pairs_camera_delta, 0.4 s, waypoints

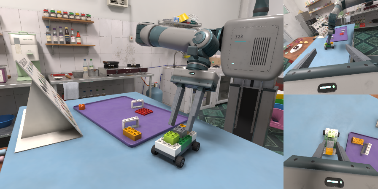R 114 88 494, -31 95 -9, -75 -18 64, 44. L 446 -51 318, -83 21 52, 52 -5 85, 128. Base. Camera 1135, 1 -97 -26

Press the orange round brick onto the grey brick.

R: position x=-39 y=-37 z=+24 rotation rx=-0.2 ry=+0.7 rz=+0.0 | L: position x=+0 y=+0 z=+0 rotation rx=-0.1 ry=+0.0 rz=+0.0 | base forward=+0 left=+0 turn_left=+0.0
